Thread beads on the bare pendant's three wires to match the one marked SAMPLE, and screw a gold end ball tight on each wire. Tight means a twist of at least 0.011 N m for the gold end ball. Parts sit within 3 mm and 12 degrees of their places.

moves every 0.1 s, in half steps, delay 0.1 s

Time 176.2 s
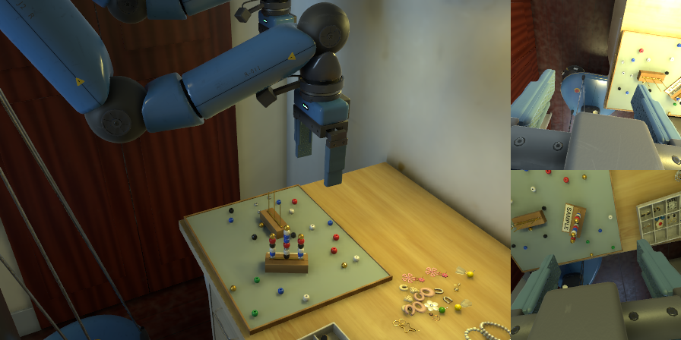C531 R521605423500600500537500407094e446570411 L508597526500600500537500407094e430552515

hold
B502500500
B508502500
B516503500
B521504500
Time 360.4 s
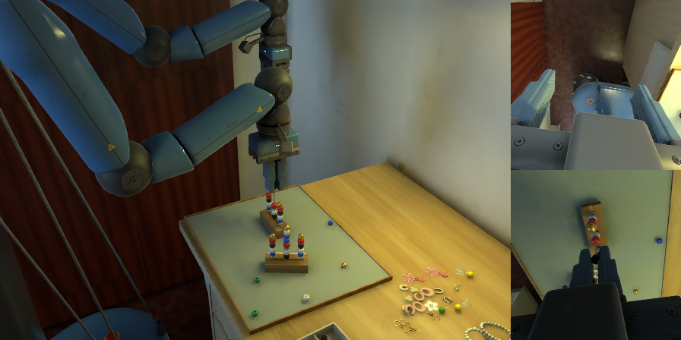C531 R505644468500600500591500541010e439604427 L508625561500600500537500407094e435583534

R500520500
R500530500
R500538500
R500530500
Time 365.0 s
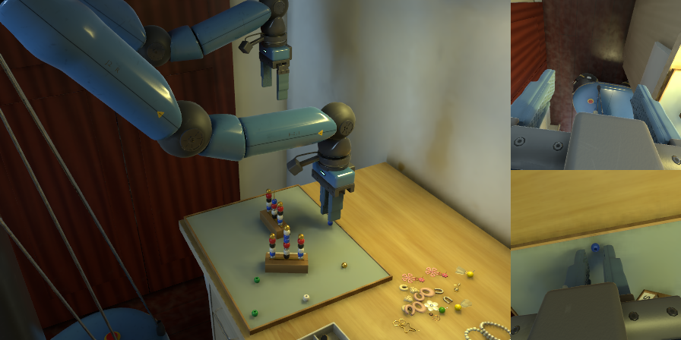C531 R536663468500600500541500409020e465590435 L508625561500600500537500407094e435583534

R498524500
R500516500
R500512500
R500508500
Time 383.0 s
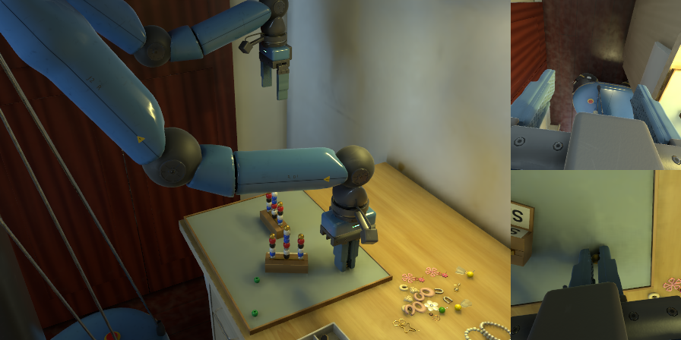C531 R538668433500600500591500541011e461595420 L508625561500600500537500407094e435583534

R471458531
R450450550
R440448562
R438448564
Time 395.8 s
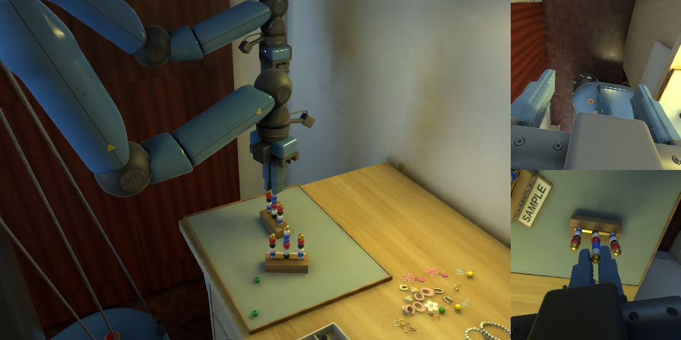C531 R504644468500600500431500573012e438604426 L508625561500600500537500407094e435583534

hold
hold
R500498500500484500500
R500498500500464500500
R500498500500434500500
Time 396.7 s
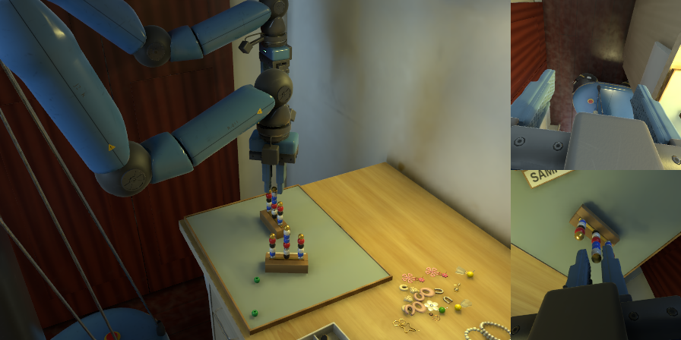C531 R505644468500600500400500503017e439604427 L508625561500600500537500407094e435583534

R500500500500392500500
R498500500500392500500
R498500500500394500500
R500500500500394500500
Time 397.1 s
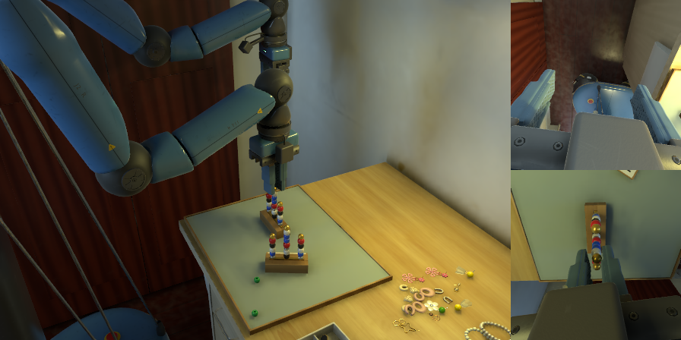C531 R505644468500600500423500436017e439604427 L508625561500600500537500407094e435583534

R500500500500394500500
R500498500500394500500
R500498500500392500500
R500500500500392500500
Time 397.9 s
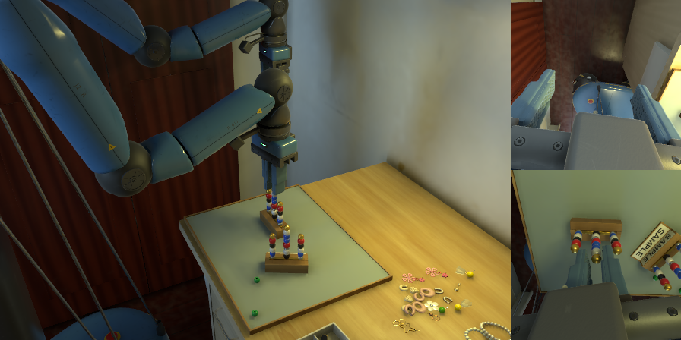C531 R505644468500600500570500428017e439604427 L508625561500600500537500407094e435583534

R500500498500394500500
R498500498500394500500
R500500500500392500500
R500500500500392500500
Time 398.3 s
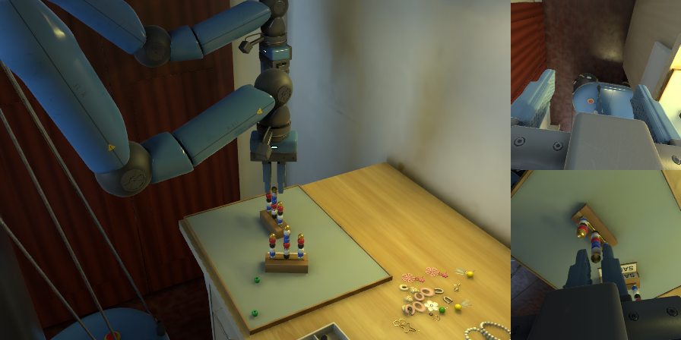C531 R504644468500600500599500512017e439604426 L508625561500600500537500407094e435583534

R500500500500394500500
R500498500500394500500
R500498500500394500500
R498500500500394498500
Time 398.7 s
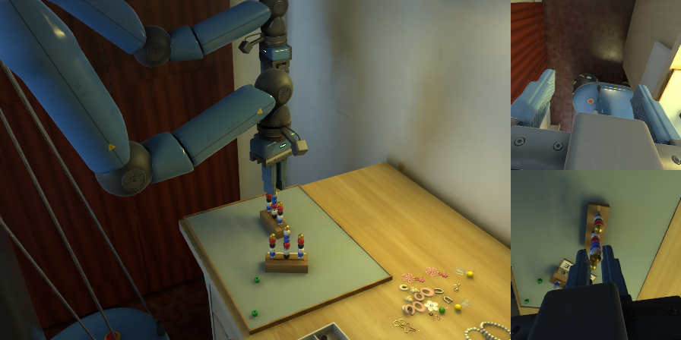C531 R505644468500600500566500575017e439604427 L508625561500600500537500407094e435583534

R498500500500394500500
R500500500500392500500
R500498500502400500500
R500498500500440500500
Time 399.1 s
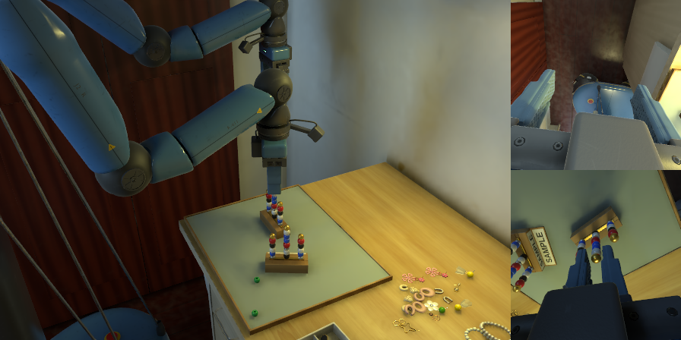C531 R505644468500600500490500600017e439604427 L508625561500600500537500407094e435583534

R500500500500480500500
hold
R500500500500500500492
hold
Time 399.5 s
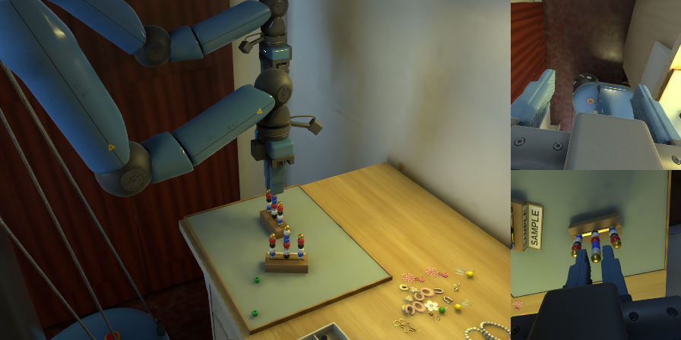C531 R505644468500600500464500593017e439604426 L508625561500600500537500407094e435583534

hold
hold
hold
hold
R498498500500546500500
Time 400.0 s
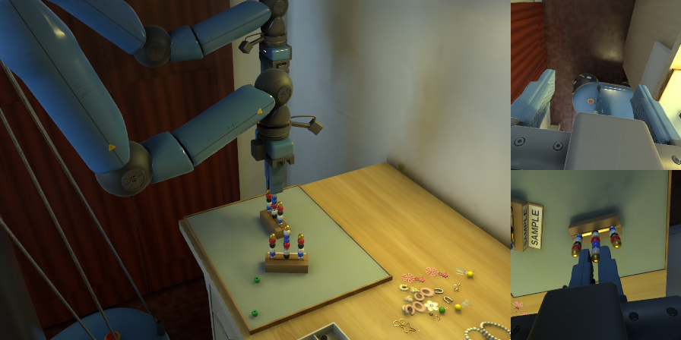C531 R505644468500600500464500593011e439604427 L508625561500600500537500407094e435583534

R498498500500592500500
R500500500500606500500
R500500500500608500500
R500500500500608500500
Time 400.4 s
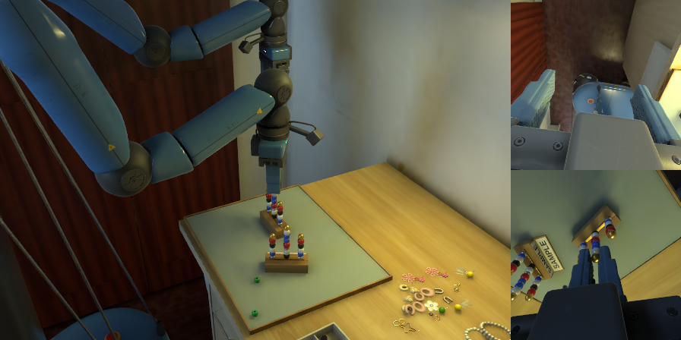C531 R505644468500600500528500596011e439604426 L508625561500600500537500407094e435583534

R500500500500608500500
R500500500500608500500
R500500500500608500500
R498500500500608500500
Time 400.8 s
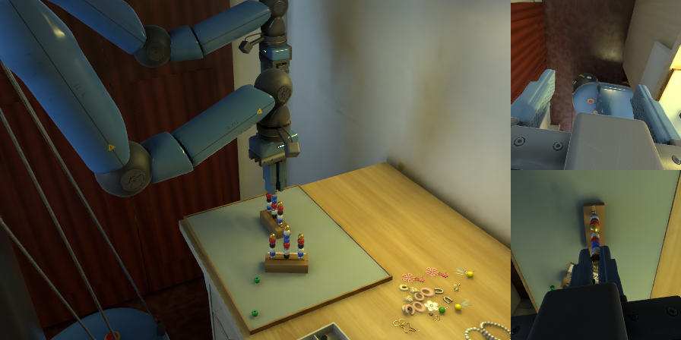C531 R505644468500600500590500544011e439604426 L508625561500600500537500407094e435583534

R498500500500608500500
R500500500500608500500
R500500500500608500500
R500500500500608500500
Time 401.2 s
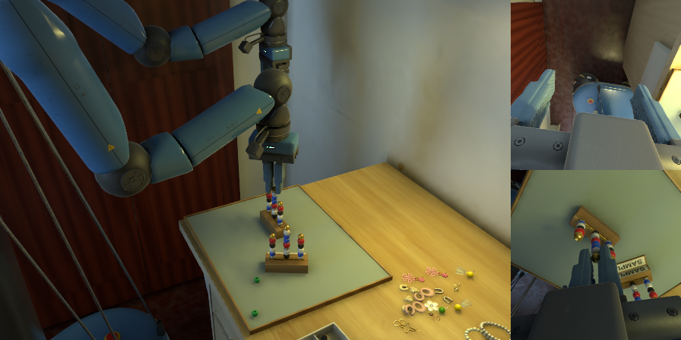C531 R505644468500600500593500463011e438604426 L508625561500600500537500407094e435583534

R500500500500606500500
R500500500502606500500
R500500500502608500500
R500500500500608500500
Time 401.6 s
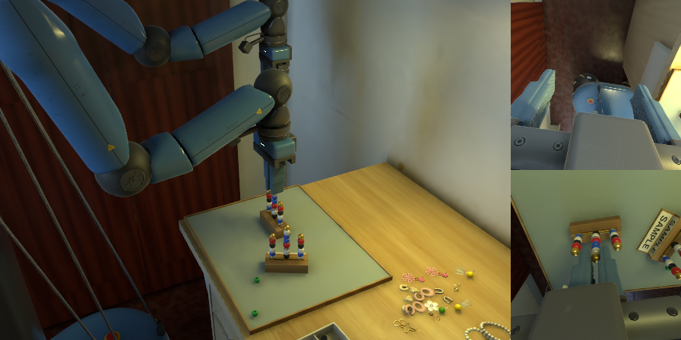C531 R505644468500600500536500407011e438604426 L508625561500600500537500407094e435583534

R500500500500608500500
R500500500500608500500
R498500500500608500500
R498500500500608500500
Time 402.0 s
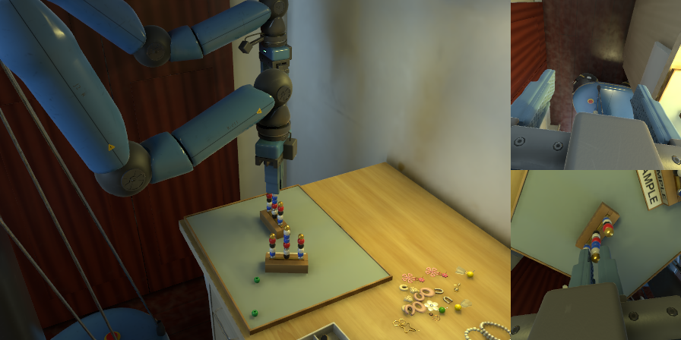C531 R505644468500600500455500411011e439604426 L508625561500600500537500407094e435583534

R500500500502608500500
R500500500502608500500
R500500498500608500500
R500500498500608500500
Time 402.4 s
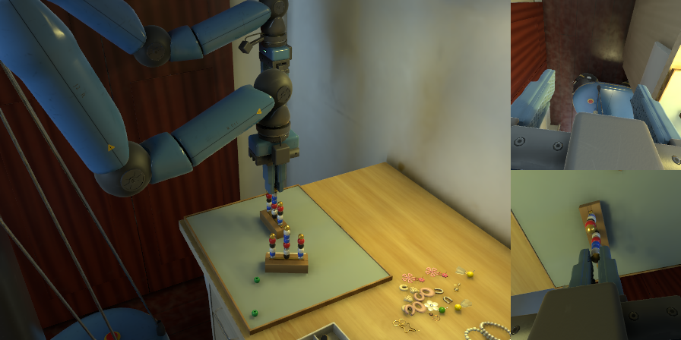C531 R504644468500600500401500484011e438604426 L508625561500600500537500407094e435583534

R500500500500608500500
R500500500500608500500
R500500500500600500506
R500500500500562500500
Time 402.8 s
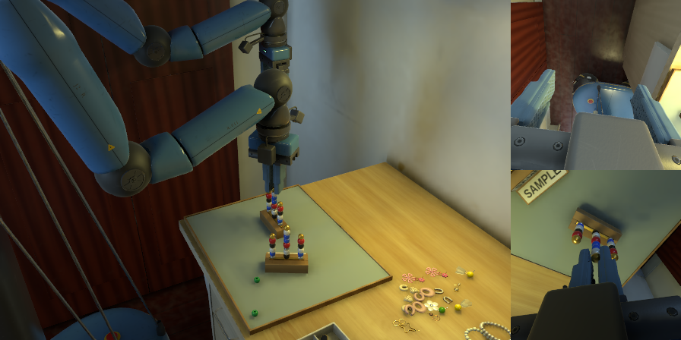C531 R505644468500600500415500553011e438604426 L508625561500600500537500407094e435583534

hold
hold
hold
hold
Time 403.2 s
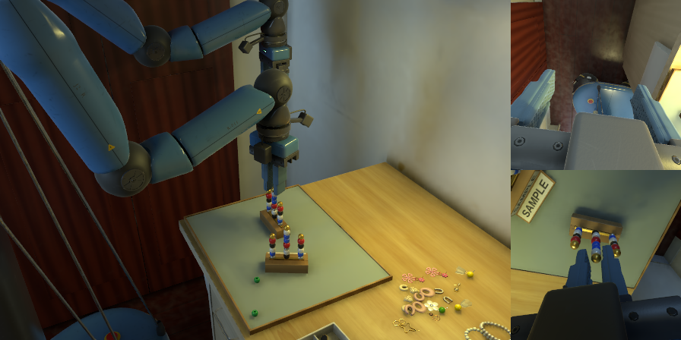C531 R505645468500600500426500567017e439604426 L508625561500600500537500407094e435583534

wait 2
R500498500500484500500
R500498500500464500500
R500498500500436500500
R498498500500410500500
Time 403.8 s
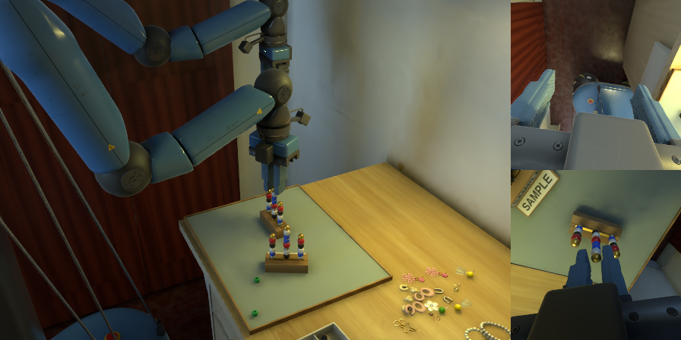C531 R505644468500600500417500556017e439604426 L508625561500600500537500407094e435583534

R498500500500398500500
R500500500500394500500
R500500500500394500500
R500500500500396500500
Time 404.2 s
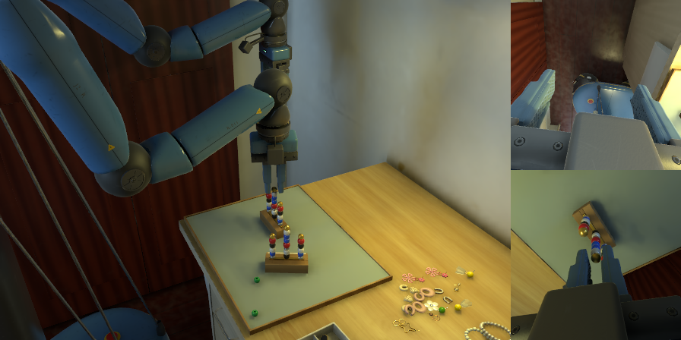C531 R504644468500600500401500485017e439604426 L508625561500600500537500407094e435583534

R500500500500396500500
R500498498500394500500
R500498498500394500500
R498500500500394500500
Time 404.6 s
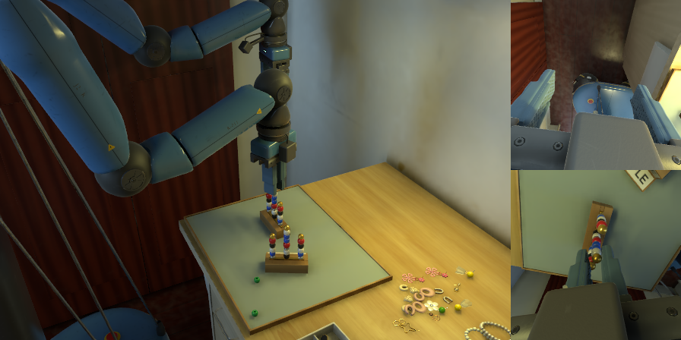C531 R505644468500600500443500418017e439604426 L508625561500600500537500407094e435583534

R500500500500394500500
R500500500500396500500
R500500500500396500500
R500500500500394500500
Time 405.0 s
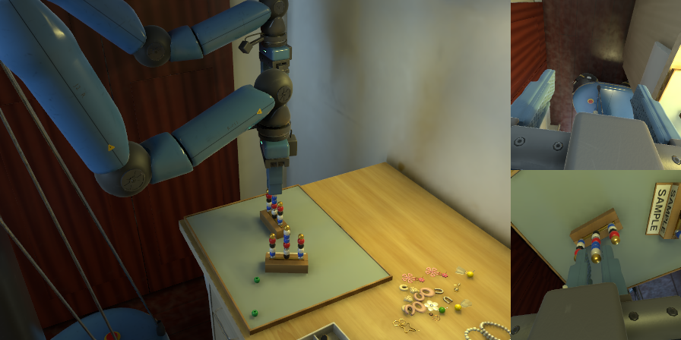C531 R505644468500600500530500404017e439604426 L508625561500600500537500407094e435583534

R500498500500394500500
R500498500500396500500
R500498500500396498500
R498500500500394498500
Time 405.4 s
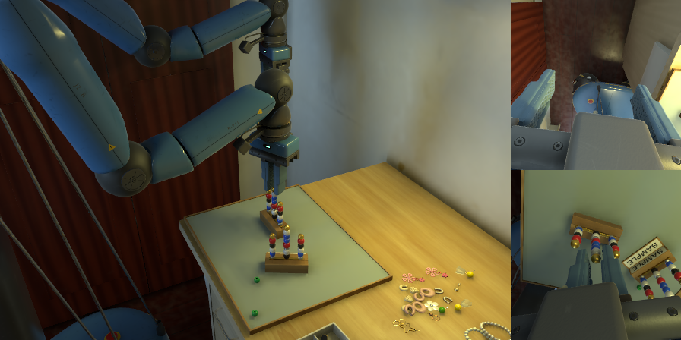C531 R505644468500600500585500447017e439604426 L508625561500600500537500407094e435583534

R498500500500394500500
R500500500500396500500
R500500500500396500500
R500500500500394500500
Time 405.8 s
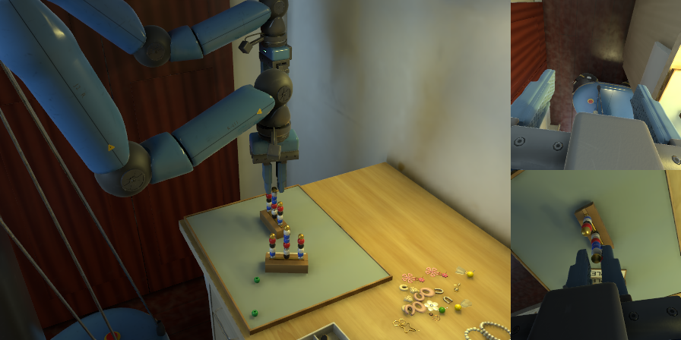C531 R505644468500600501597500525017e439604426 L508625561500600500537500407094e435583534

R500498500500394498500
R500498500500394498500
R498500500500394500500
R498500500500396500500
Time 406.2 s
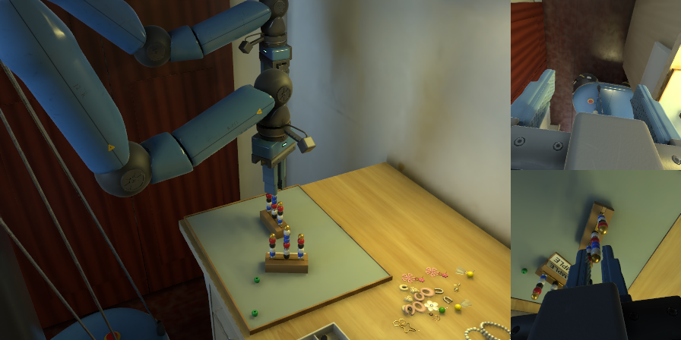C531 R505644468500600500539500592017e439604426 L508625561500600500537500407094e435583534

R500500500500396500500
R500498500500402500500
R500498500500440500500
R500500500500480498500
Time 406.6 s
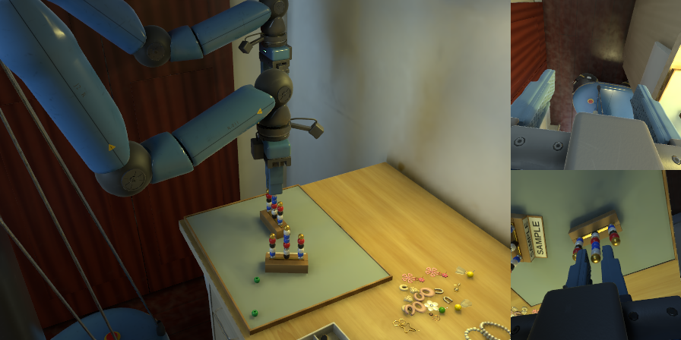C531 R504644468500600500472500596017e439604427 L508625561500600500537500407094e435583534

hold
R500500500500500500492
hold
hold
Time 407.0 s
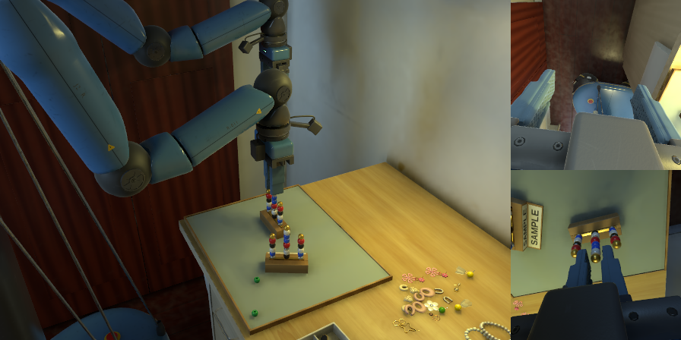C531 R505644468500600500463500593017e439604426 L508625561500600500537500407094e435583534

hold
hold
R498498500
hold
hold
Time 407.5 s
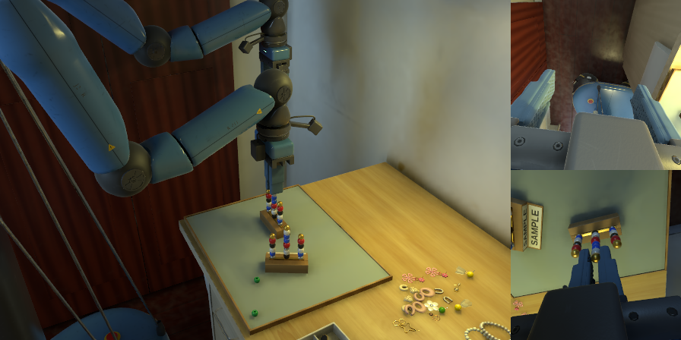C531 R504644468500600500463500593011e439604426 L508625561500600500537500407094e435583534

R500500500500516500500
R500502500500536500500
R500502500500564500500
R500502500500588500500
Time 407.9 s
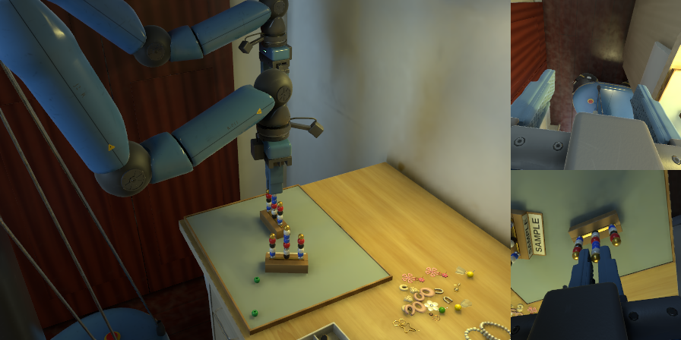C531 R505645468500600500483500598011e439604426 L508625561500600500537500407094e435583534

R500502500500598500500
R498502500500600500500
R498502500500600500500
R498502500500600500500
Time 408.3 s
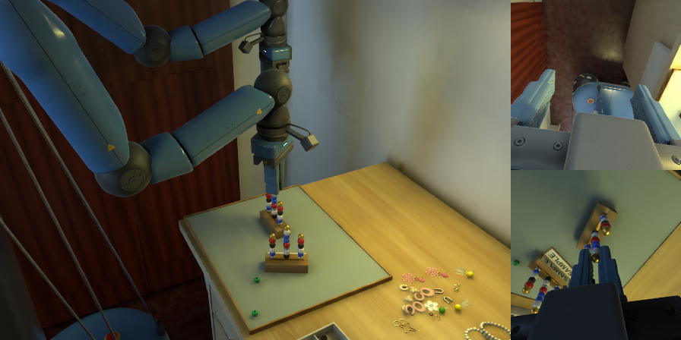C531 R505645468500600500562500579011e438604426 L508625561500600500537500407094e435583534

R498502500502600500500
R500502500502600500500
R500502500500600502500
R498502502500600502500
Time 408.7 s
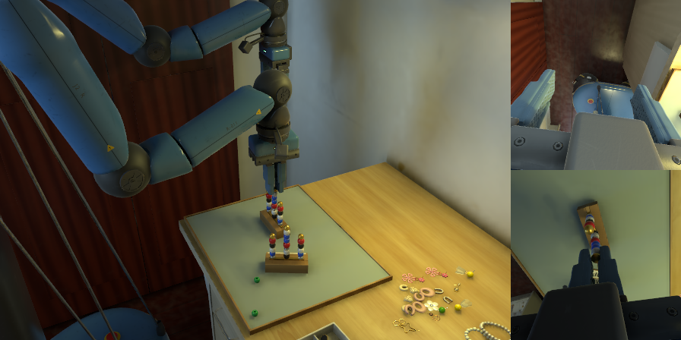C531 R505645468501600500597499523011e438604426 L508625561500600500537500407094e435583534

R498502502500600500500
R500502500500600500500
R500502500500600500500
R498502500500600500500
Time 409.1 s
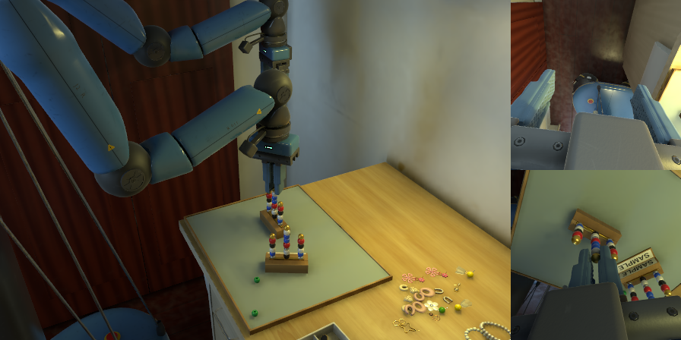C531 R505645468500600500586500448011e438604426 L508625561500600500537500407094e435583534

R498502500500600500500
R500500500502600500500
R500500500502600500500
R500500500500600502500
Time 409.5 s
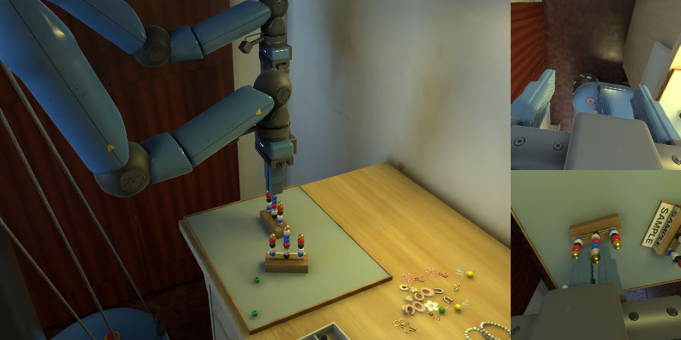C531 R505645468501600500516500401011e438604426 L508625561500600500537500407094e435583534

R500500500500600502500
R500500500500600500500
R500500500500600498500
R500498500500602500500
